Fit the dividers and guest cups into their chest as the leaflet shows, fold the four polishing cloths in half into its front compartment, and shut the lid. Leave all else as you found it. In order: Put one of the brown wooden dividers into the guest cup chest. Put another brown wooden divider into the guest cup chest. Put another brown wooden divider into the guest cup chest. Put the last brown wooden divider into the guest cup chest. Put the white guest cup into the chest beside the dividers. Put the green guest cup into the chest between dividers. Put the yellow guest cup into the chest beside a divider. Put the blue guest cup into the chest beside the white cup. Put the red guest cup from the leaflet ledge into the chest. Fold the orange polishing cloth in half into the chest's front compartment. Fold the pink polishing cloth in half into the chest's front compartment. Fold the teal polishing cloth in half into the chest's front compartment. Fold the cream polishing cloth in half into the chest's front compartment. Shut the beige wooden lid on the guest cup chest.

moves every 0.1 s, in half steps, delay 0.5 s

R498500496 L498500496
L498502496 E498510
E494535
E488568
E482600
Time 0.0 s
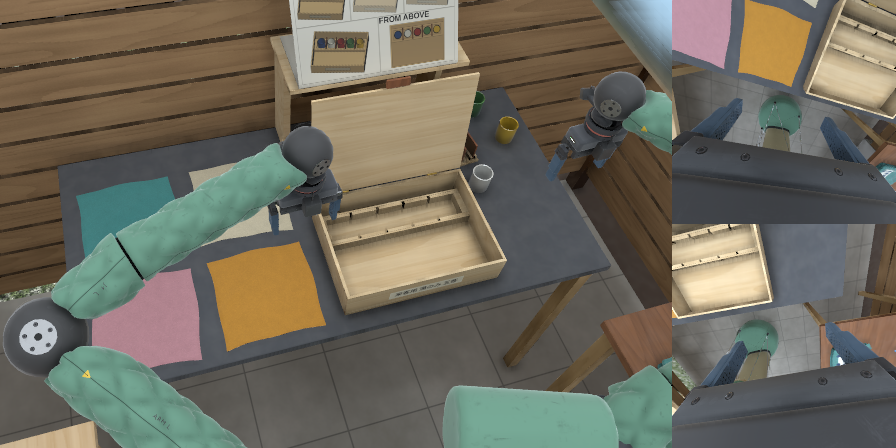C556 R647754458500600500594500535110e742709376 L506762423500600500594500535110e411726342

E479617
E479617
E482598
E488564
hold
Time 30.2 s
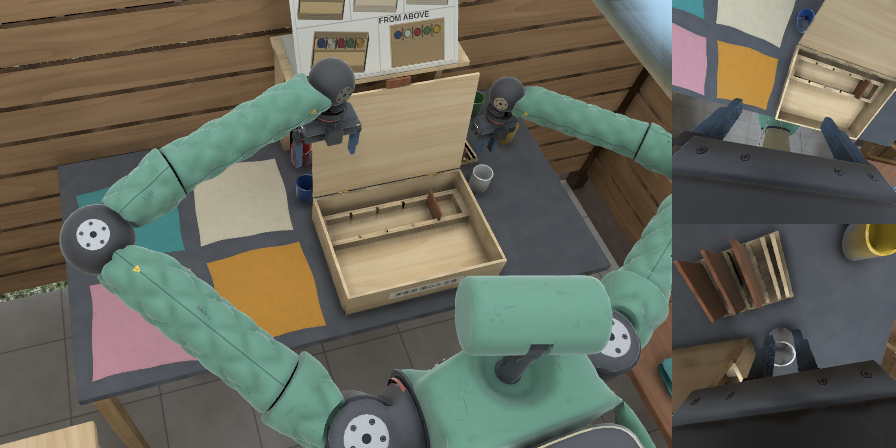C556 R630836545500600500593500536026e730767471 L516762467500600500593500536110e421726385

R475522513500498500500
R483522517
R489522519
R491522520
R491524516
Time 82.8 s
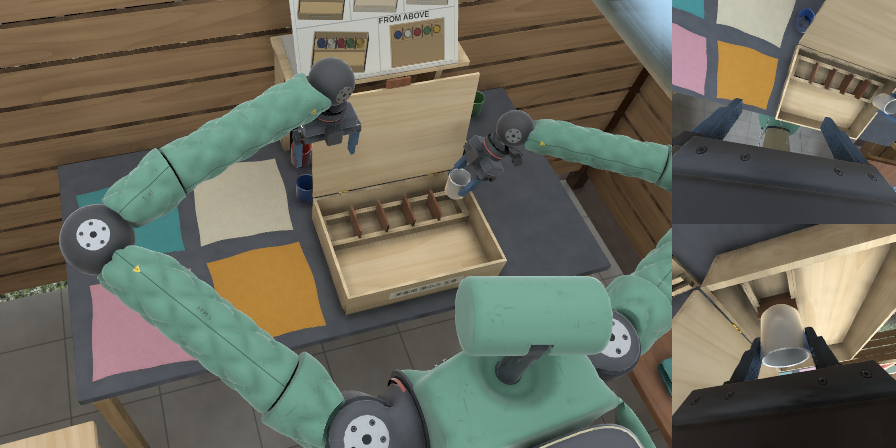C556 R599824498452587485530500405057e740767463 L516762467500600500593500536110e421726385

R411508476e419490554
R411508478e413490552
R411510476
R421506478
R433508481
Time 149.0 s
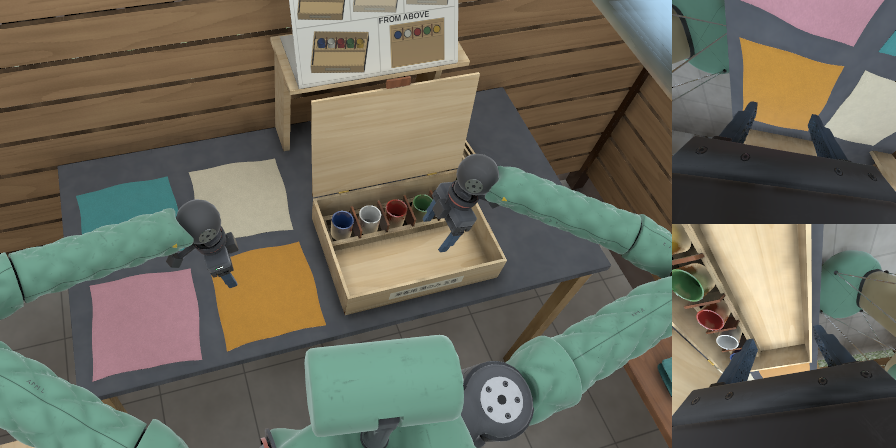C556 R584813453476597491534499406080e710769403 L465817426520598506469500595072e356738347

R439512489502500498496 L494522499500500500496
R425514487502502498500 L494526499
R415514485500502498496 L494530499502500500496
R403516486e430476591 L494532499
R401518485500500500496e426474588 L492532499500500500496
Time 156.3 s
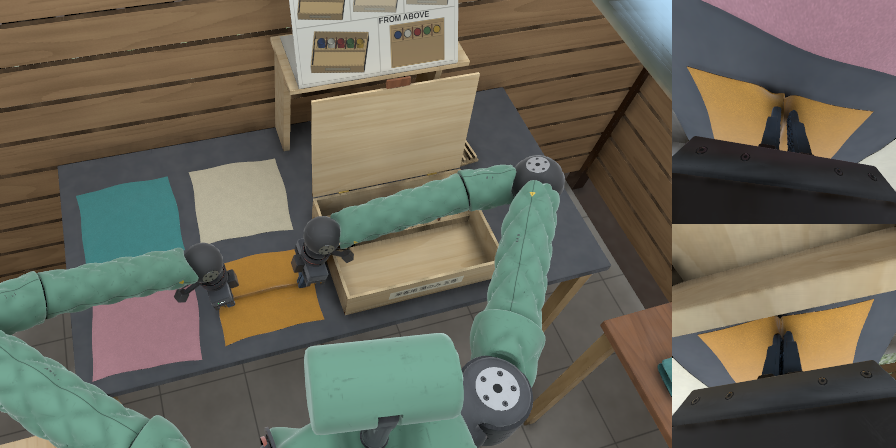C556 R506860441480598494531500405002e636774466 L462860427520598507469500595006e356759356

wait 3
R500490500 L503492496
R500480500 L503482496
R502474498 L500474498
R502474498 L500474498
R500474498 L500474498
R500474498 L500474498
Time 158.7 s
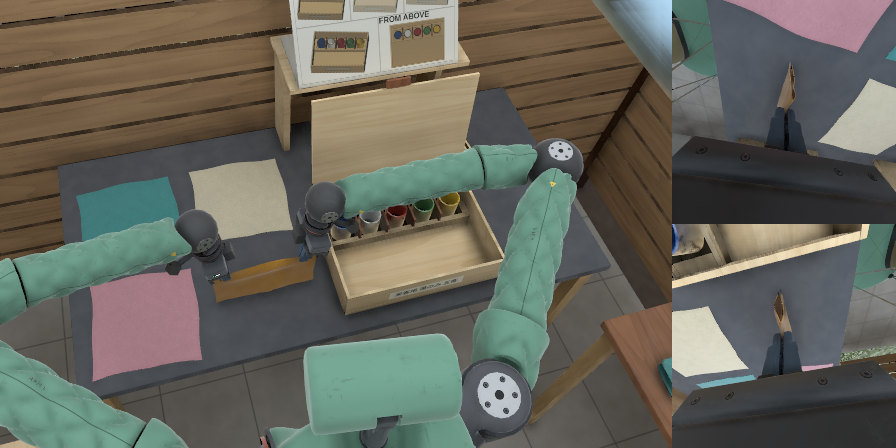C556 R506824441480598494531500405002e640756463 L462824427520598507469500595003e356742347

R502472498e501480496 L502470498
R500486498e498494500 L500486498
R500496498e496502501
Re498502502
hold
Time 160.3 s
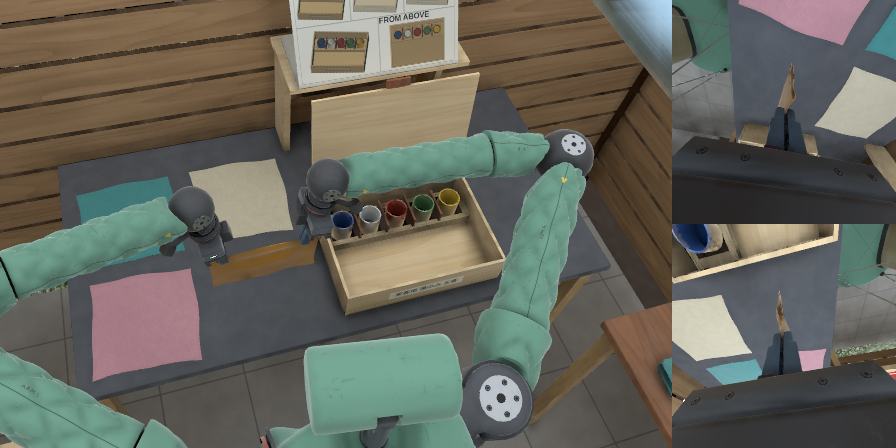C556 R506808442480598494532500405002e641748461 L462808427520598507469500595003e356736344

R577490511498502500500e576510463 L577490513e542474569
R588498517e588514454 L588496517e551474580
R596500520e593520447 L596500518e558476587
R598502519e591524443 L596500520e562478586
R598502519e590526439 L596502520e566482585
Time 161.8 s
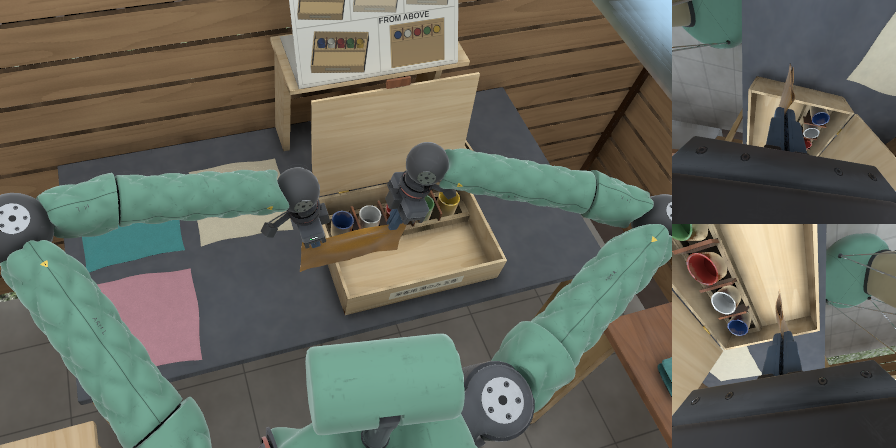C556 R561803452480598493530500405002e695760423 L518803438520598506470500595003e395720390

R568508494 L568510492e567494536
R568510492 L568510492
R570510492 L568510492
R562514491 L562514493
R553518494 L553518494
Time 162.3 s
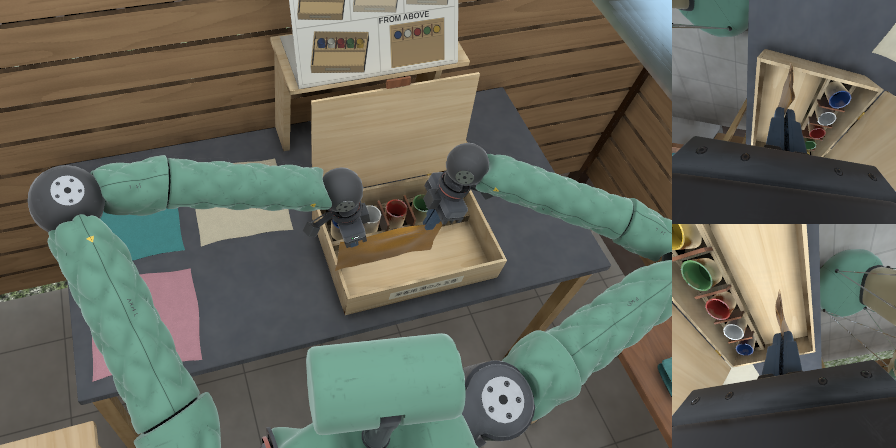C556 R582804453480598494530500405002e708767406 L538804439520598506470500595003e412719402

R535524493 L535524493
R519530493 L520530491
R509536493 L507536493
R503538494 L503540494e514514512
R501538494 L501540494
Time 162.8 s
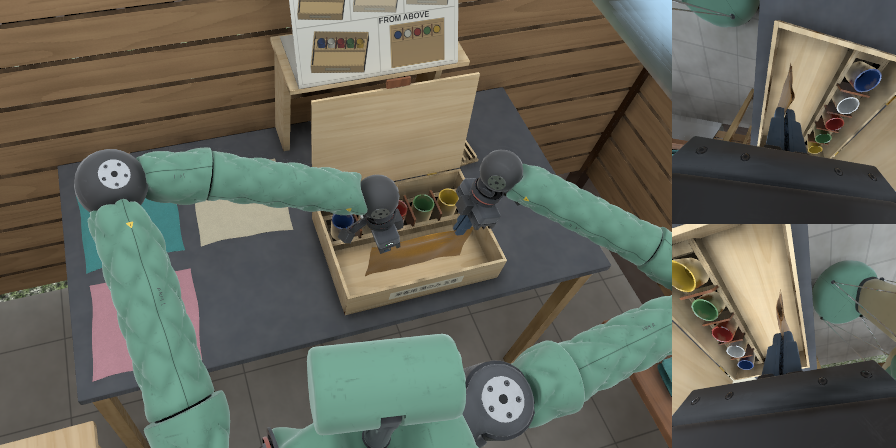C556 R599807451480598493530500405002e716772389 L555807438520598506470500595003e427718409

R501538494 L501538494
R499538494 L499538494
R499538494 L499538494
R499534494 L499534494
R501530494502500500500 L499530494
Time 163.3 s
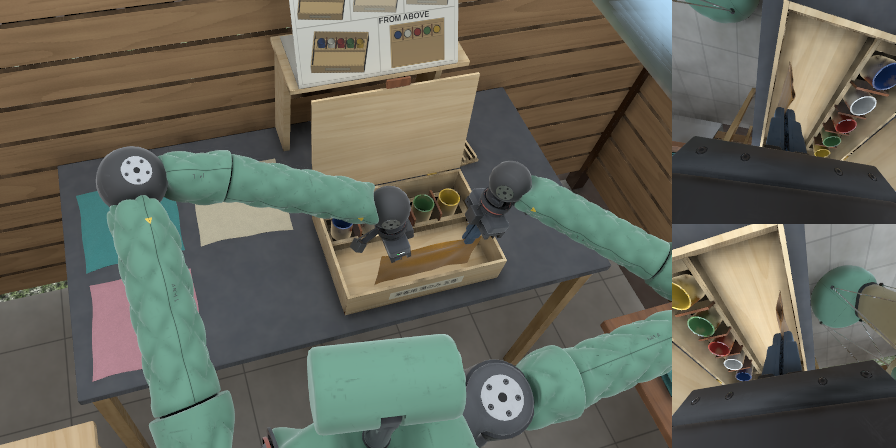C556 R603815450481598493530500405002e718774384 L560816437520598506470500595003e432721412

R501518494 L499518496
hold
R498500498
hold
hold
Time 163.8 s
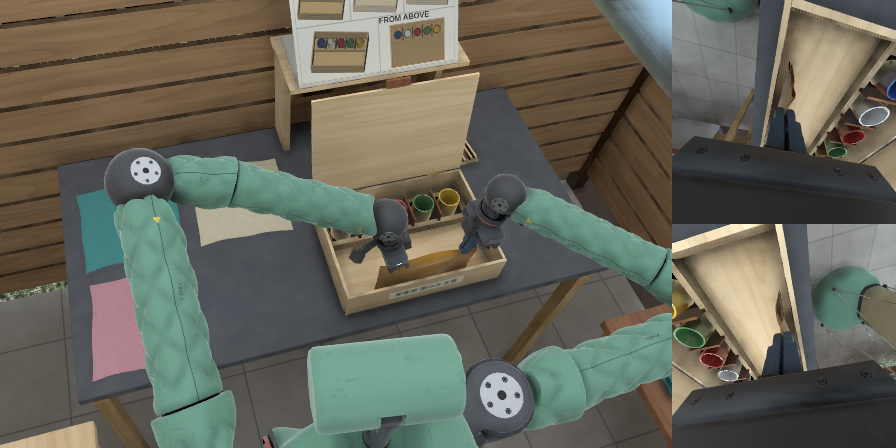C556 R604825449481598494530500405002e719774383 L560825436520598506470500595003e433725415

hold
R498498498
L499500496
hold
R498500498
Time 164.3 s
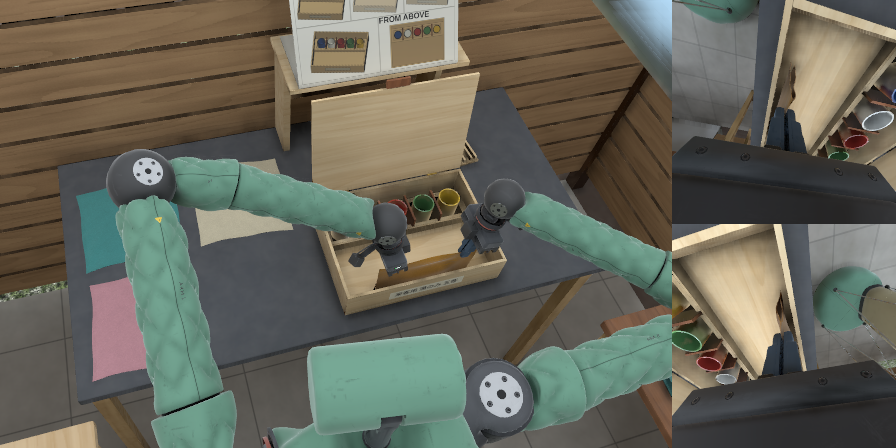C556 R604827449480598494530500405002e719774382 L560826436520598506470500595003e433726415

hold
hold
R498500498
hold
hold
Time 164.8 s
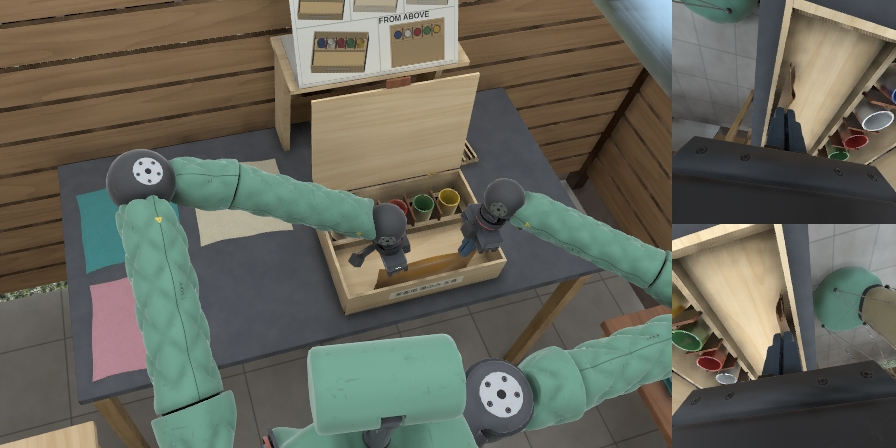C556 R604826449480598494530500405002e719774383 L560826435520598506470500595003e433726415

hold
hold
hold
R498502500 L498502500
R495512509 L495512509
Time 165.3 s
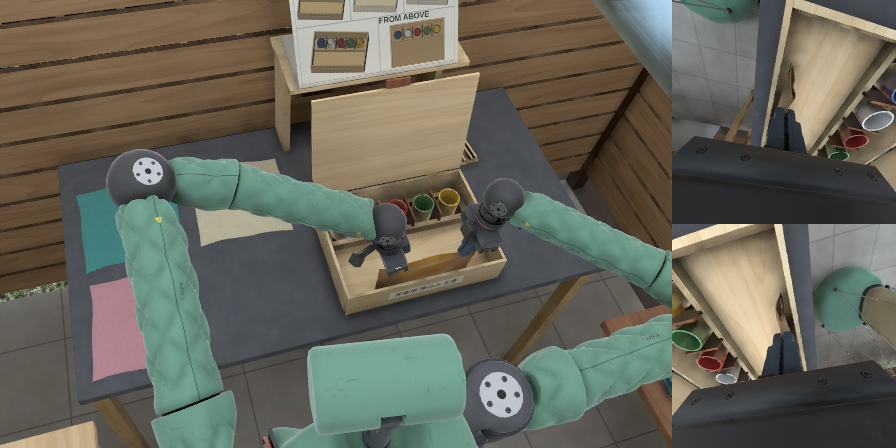C556 R603826449480598494530500405002e719774383 L560826435520598506470500595003e433726415

R493520519 L491522519
R490526525 L490528525
R490528529 L490530527
R490530529 L490530527
R490528527 L490528527e505520509
R490530527 L490528527
R490530527 L490530529
R490530527 L488532529
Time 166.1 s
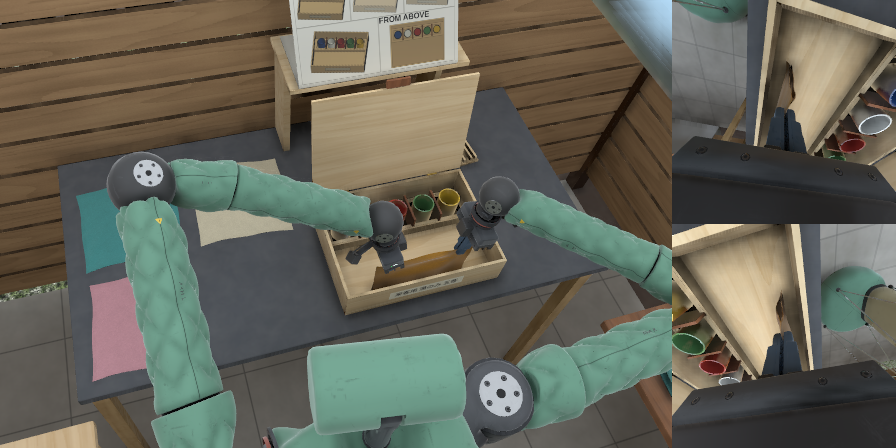C556 R602831455480598494530500405002e717774388 L558831441520598506470500595003e432730416

R490528529 L488530527
R490528527 L490528527
R490530527 L490530525
R490530527 L490530527
R490530527e483496532 L490530527e503520507
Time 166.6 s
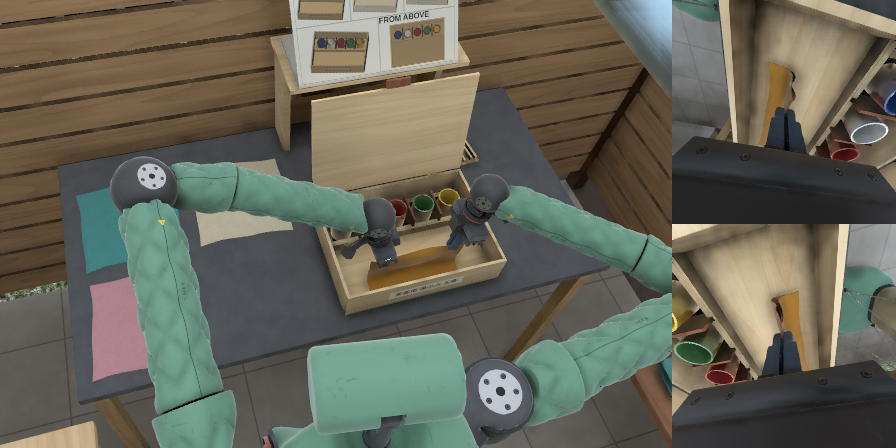C556 R599839462480598494530500405002e713773395 L556839449520598506470500595003e432736418

R490530527e483494532 L490532527e505522507
R490528527 L490530527e505524507
R490530525 L488530527e507532509
R490530527 L488530527
R491526523 L491528523
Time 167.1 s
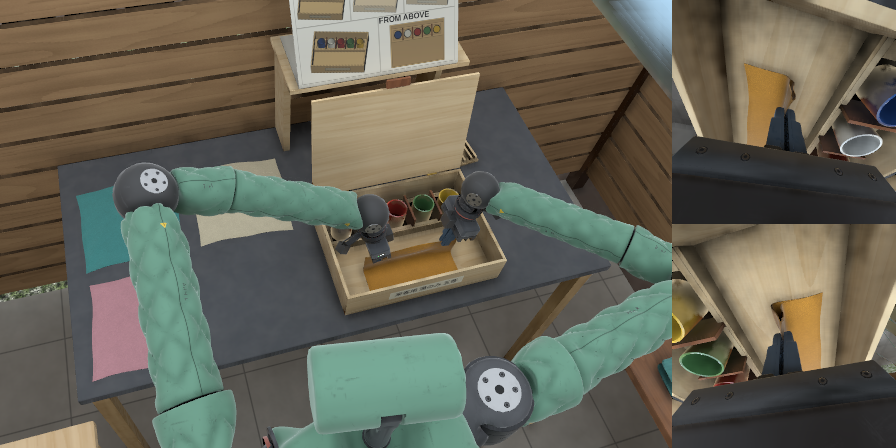C556 R597847470480598494530500405002e710773403 L553847456520598506470500595003e432742420

R491522519 L493522519
R497512510 L494512511
R500508502
hold
hold
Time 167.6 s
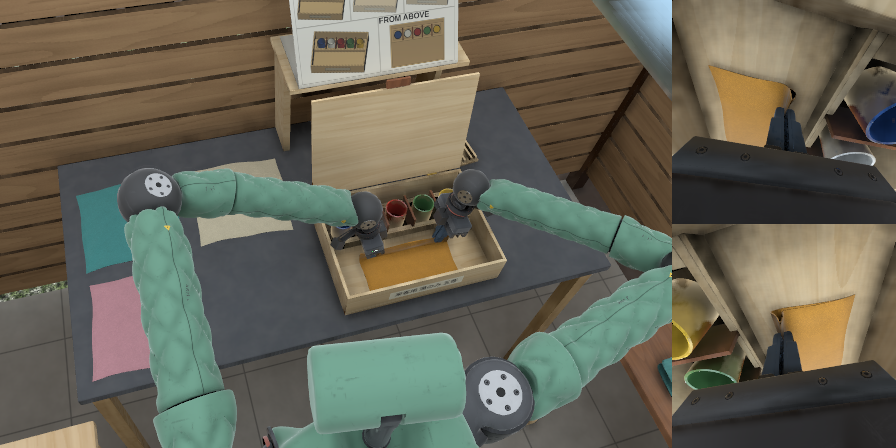C556 R595854477480598494530500405002e706773410 L551855463520598506470500595003e432748421

R498498498500500500524 L500500498500500500523
hold
hold
L499500496
hold
L498500498
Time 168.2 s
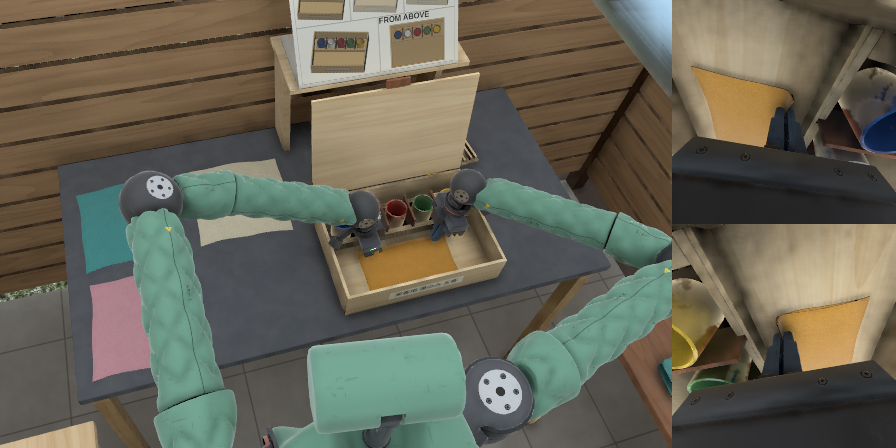C556 R594856479480598494530500405002e705773411 L550856465520598506470500595003e432749421

hold
hold
hold
R500490498 L498488498
R498478498 L498476498
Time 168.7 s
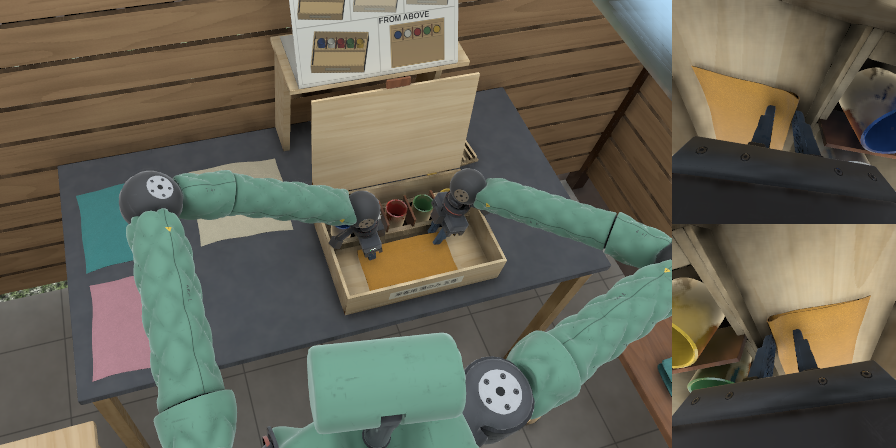C556 R594856479480598494530500405026e705773411 L550856465520598506470500595026e432749421

R498470498 L498470498
R499470496 L499470496
R499464490 L499466490
R498456484 L500458484
R499444478 L499446478
R500440474 L500438474e494458487
R498438473 L500438474e496458487
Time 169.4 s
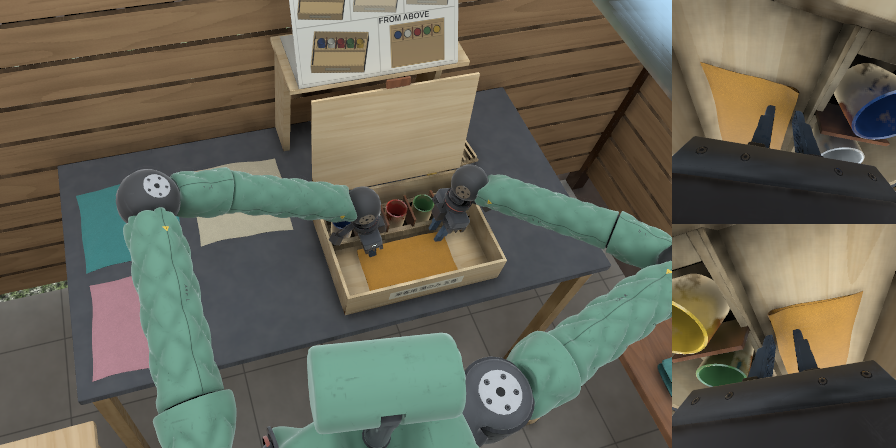C556 R594851479480598494530500405026e705772410 L550851465520598506470500595026e431746420

R498440473 L500440474
R499454480 L499454480
R498468484 L498468484
R499484490 L499484492
R499494496 L499494496
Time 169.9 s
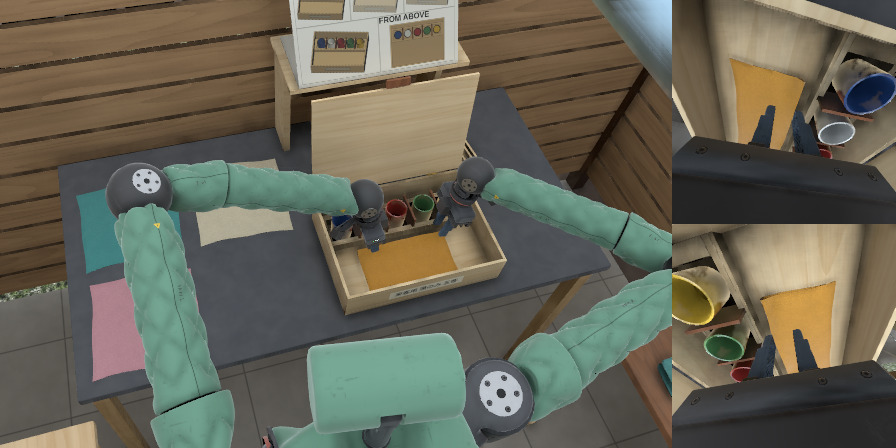C556 R594837474480598494530500405026e708771406 L551837460520598506470500595026e429737417

hold
hold
R485498494500500500520 L485500494502500500520
R470498487 L470500487
R450498480 L450498480500500500500
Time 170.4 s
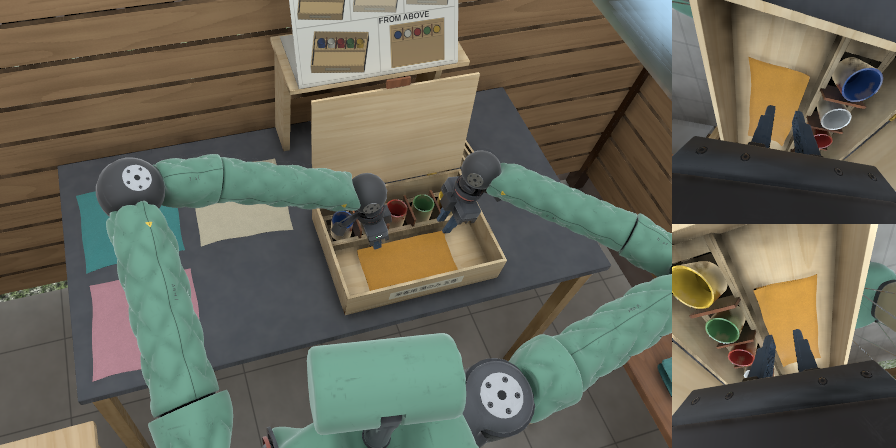C556 R594829471480598494530500405026e709771404 L550829457520598506470500595026e427732415

R437498476 L437498476
R423498472e463484555 L423498472e435494464
R412498469e454480566 L412498469
R400496465e442480576 L400498465
R392496464e435480581 L392498464
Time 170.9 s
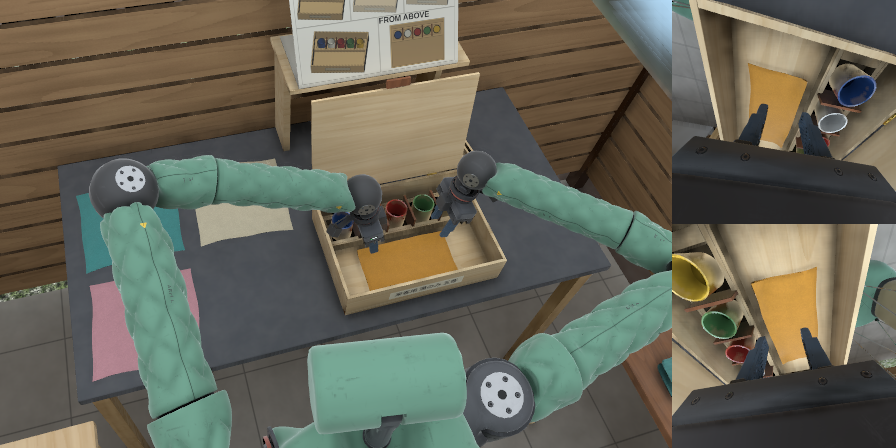C556 R588829469480598494530500405046e707770408 L545829455520598507470500595046e422732413

R388496461 L390496462
R392496462 L392498462
R392498462 L392496462e412504424
R394498464 L392498462e419502421
R392498462 L392496464e420506415
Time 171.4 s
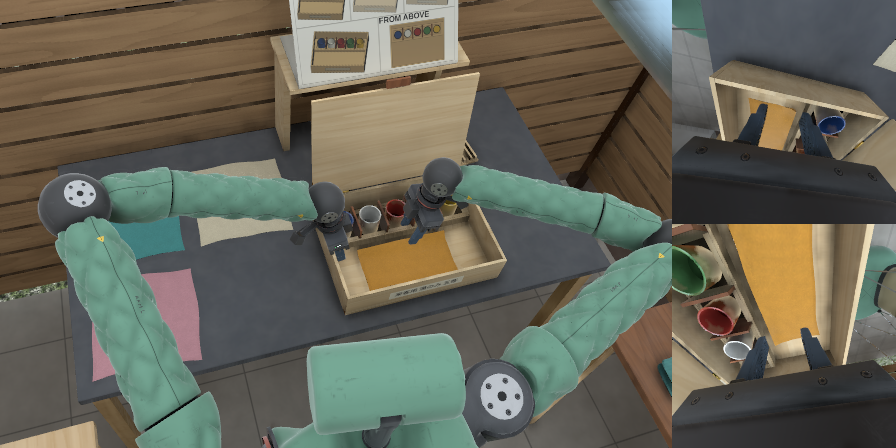C556 R565828461481598494530500405046e694765425 L521828448520598507470500595046e401730399

R394498462 L394500462e424514414
R396500462 L396502464e428516413
R396502464 L396504464e433518409
R402508465 L400508467500502500500e440522412
R408510468 L408510468
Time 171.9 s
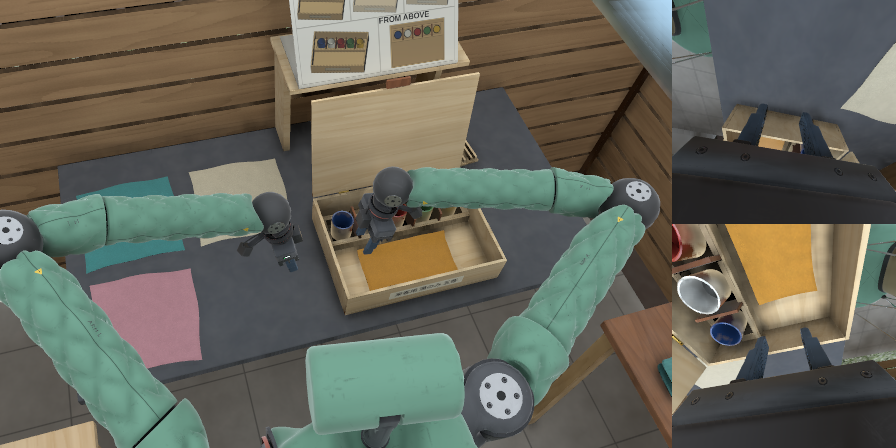C556 R537827452481598494530500405046e672760446 L493827438520598507470500595046e378731378

R414512469500502502500 L413514471
R412516467e397500539 L411518471500502502500
R412518469502502500500e398496535 L411518471
R414518469502502500500e396502531 L413516471e467522422
R414518467500502500500e397508527 L413518471
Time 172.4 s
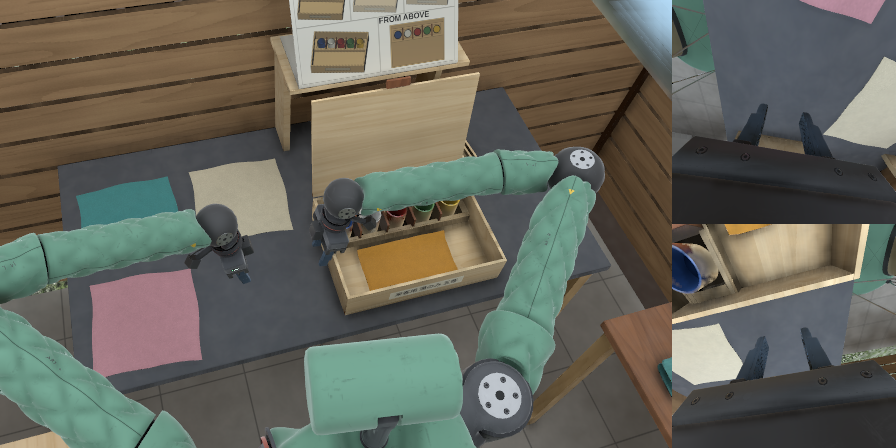C556 R512828444481598494530500405046e646758461 L468828430521598507471500596046e361736355

R414516469e396508523 L413516473500502500500
R415518471500502502500e402512518 L415520471
R413516471e401510514 L413516471500502502500
R414518469500502500500 L413516471500502502500
R416518469502502500500 L415518471
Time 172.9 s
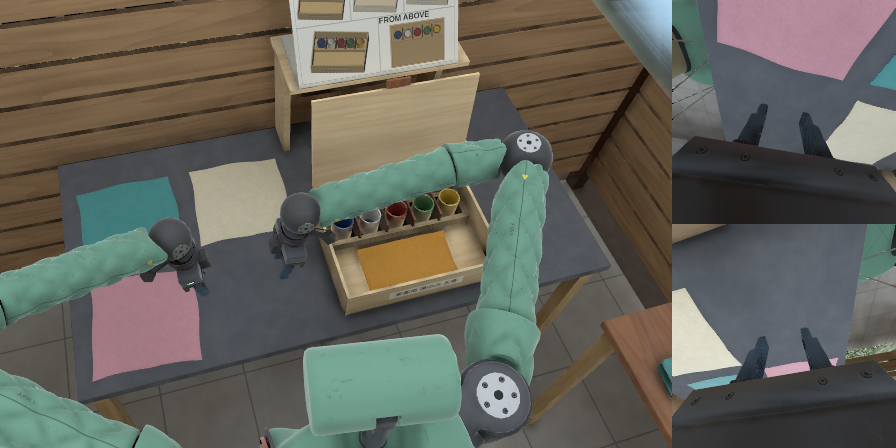C556 R488832435481598494528500404046e618758470 L444832423520598506472500596046e350743332

R416516469 L413516473500502500500
R416516469500502502500 L415518471e492524432
R418518470e404512494 L417518474e493534436
R419518472500502500500 L417516474500502502500e493546436
R421518472 L419518474
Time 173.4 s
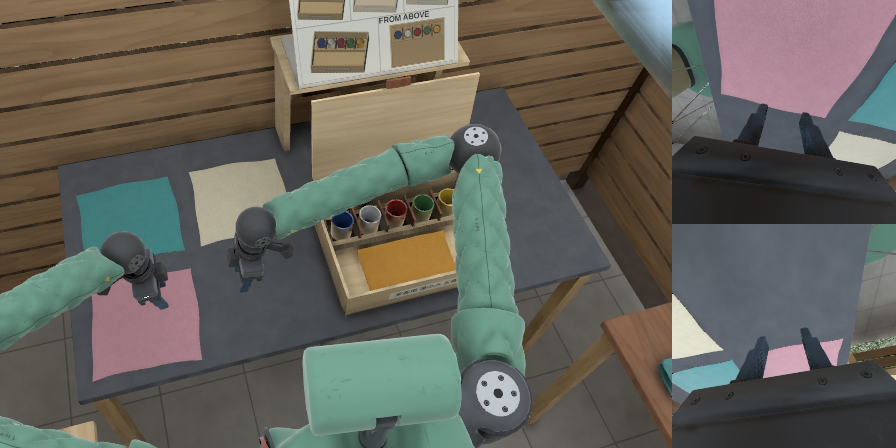C556 R465837428481598494527500404046e592760473 L421837416521598506473500596046e344751310

R429520473 L429520475
R448526480500502502500 L448524482
R467530489 L467530489
R487536494 L485536494
R494542497 L494542497
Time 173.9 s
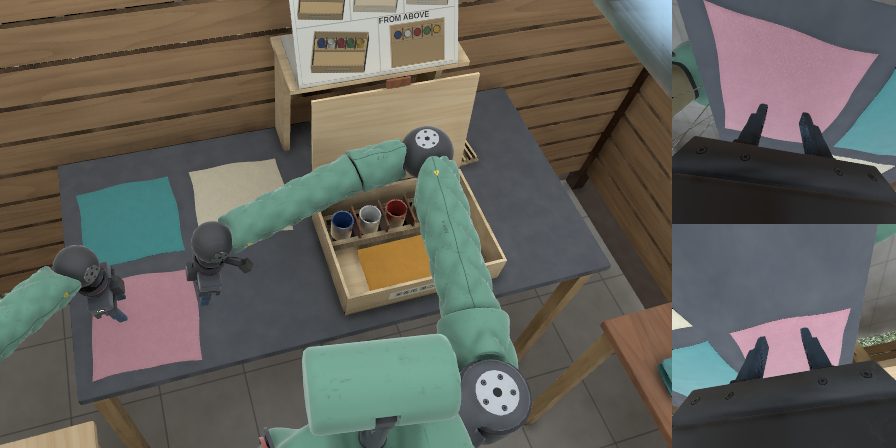C556 R443841420481598495525500403046e567763471 L399841409521598505475500597046e342761292

R500542498 L500542498
R502542498 L502540498
R502536498 L502534498e500500516
R502526500 L502528500
R502518500 L502520500
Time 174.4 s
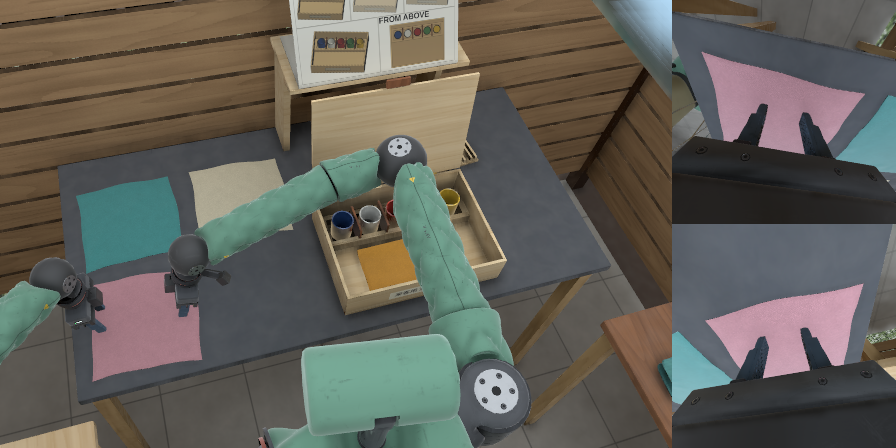C556 R435850418480598495524499403046e558769469 L390850406521598505475500597046e342765287

R502514498 L502514498
R502514498 L502510498
R502512498 L502510498
R502508500 L502508498
hold
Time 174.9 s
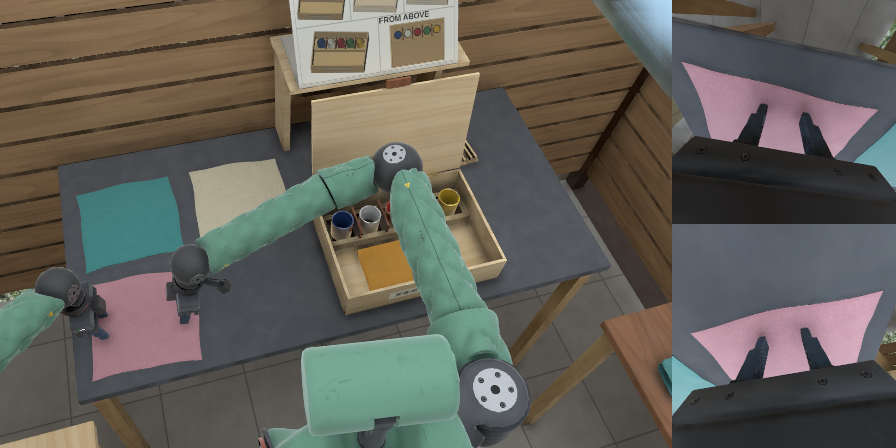C556 R434858418480598495525500403046e557774469 L390858406520598505475500597046e342766289

hold
R502502500502500500490 L502504500500502500490
R502502500502500500490 L502504498500502500490
R502502498500500500490 L502504498500500500490
R502502498500500500490 L502504498500500500490
R502502500500500500490 L502504498500500500490
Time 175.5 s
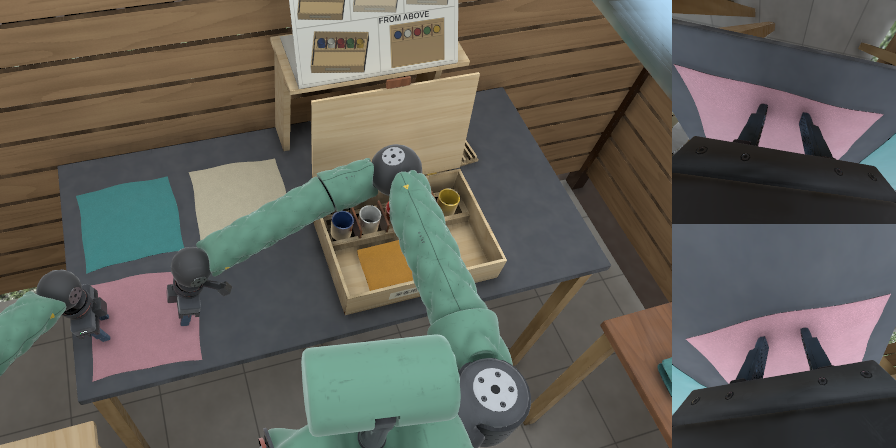C556 R434860417480598495524500403046e557775469 L390860406520598505475500597046e342766290

R502502500500500500490 L502504498500500500490
R502502500500500500490 L502504498500500500490
R502502498500500500490 L502504498500500500490
R502502498500500500490 L502504498500500500491
R502502498500500500490 L502504498500500500492
